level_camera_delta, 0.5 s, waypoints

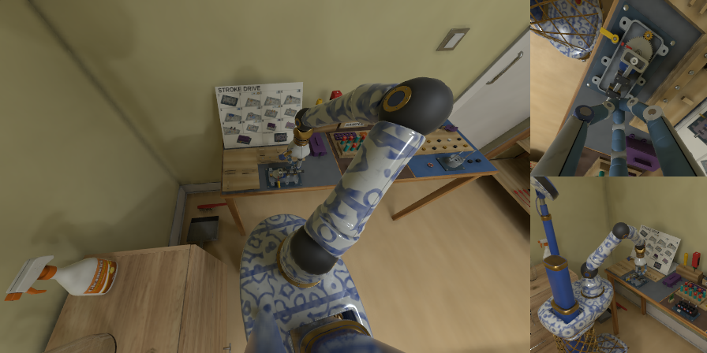R 136 648 482, 0 100 0, -10 0 99, 0, tips 0 -7 147, 7 5 147, -7 4 147. Base. Head -14 57. Camera 727, 0 84 54, 100 0 0

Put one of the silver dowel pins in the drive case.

R497505562500493500514t500492499i507503499m494502499 B500500500 E499500
